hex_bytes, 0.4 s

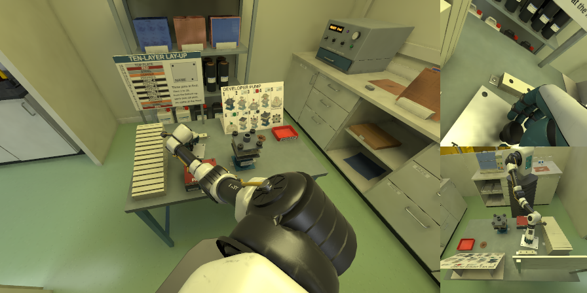R -178 665 641, 0 100 0, 4 0 100, 36, tips 15 20 124, 21 71 126, 4 72 125, -13 73 122, -28 76 109. Base. Head -52 46. Camera 706, 0 72 69, 100 0 0

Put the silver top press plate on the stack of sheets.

800800800800800800C4A8028388018007A08018007B28018007B08007FF7A8800800800800800800
